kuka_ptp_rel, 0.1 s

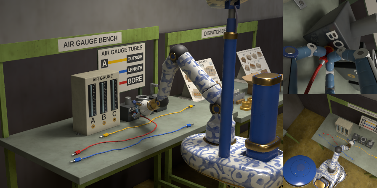R joints -7 41 -13 118 -5 -40 72, 680 -52 912, 88 -7 -47, 16 -89 43, 8, tips 0 -17 134, 2 2 127, -15 8 134. Torso joints 526. Base. Camera -986 1685 1671, 66 -71 -26, -73 -68 0

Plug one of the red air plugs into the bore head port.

GRIP(0.0)
SET_thumb({thumb_x 0.0, thumb_y -12.0, thumb_z 9.0})
SET_index({index_x 8.0, index_y 6.0, index_z 7.0})
SET_middle({middle_x -15.0, middle_y 10.0, middle_z 13.0})
